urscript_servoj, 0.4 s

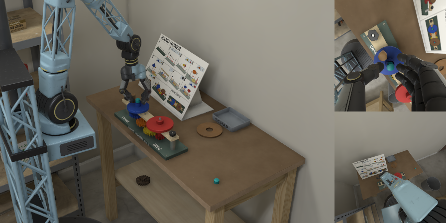R joints -13 6 4 139 -8 30 48, 460 109 146, 9 -3 -100, 91 -40 10, 33, tips 0 -29 176, 30 27 178, 0 27 179, -30 26 178. Torso joints 494. Base. Camera -333 -1745 1321, 39 76 -53, 89 -46 0
servoj([-0.2350, 0.1052, 0.0743, 2.4335, -0.1325, 0.5287, 0.8294])
rq_move(200)
set_thumb([0.000, -0.029, 0.176])
set_index([0.030, 0.027, 0.178])
set_middle([0.000, 0.027, 0.179])
set_ring([-0.030, 0.026, 0.178])
set_torso([0.494])
set_base([0.000, 0.000, 0.0000])

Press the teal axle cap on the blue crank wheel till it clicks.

servoj([-0.2089, 0.0899, 0.0775, 2.3942, -0.0659, 0.6199, 0.7473])
set_index([0.030, 0.026, 0.178])
set_middle([0.000, 0.028, 0.178])
set_ring([-0.030, 0.027, 0.179])
set_base([0.000, 0.000, -0.0001])
